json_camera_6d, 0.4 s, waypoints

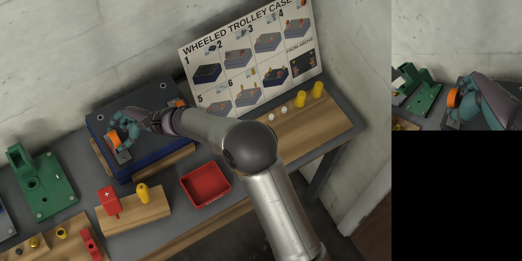R -211 19 1527, -61 63 49, -51 -78 37, 29, tips 16 16 124, 15 76 125, 7 45 63, -10 43 55, -22 42 51. Base. Camera 2330, -1 -42 -91
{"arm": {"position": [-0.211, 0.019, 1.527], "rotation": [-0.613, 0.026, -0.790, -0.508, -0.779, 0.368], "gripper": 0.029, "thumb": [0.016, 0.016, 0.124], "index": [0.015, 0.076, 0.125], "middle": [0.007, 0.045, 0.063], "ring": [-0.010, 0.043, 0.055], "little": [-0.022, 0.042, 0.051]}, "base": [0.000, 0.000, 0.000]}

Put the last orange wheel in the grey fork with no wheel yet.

{"arm": {"position": [-0.210, 0.029, 1.550], "rotation": [-0.613, 0.025, -0.789, -0.507, -0.778, 0.369], "gripper": 0.014, "thumb": [0.016, 0.028, 0.123], "index": [0.016, 0.065, 0.124], "middle": [0.007, 0.045, 0.063], "ring": [-0.010, 0.043, 0.055], "little": [-0.022, 0.042, 0.051]}, "base": [0.000, 0.000, 0.000]}
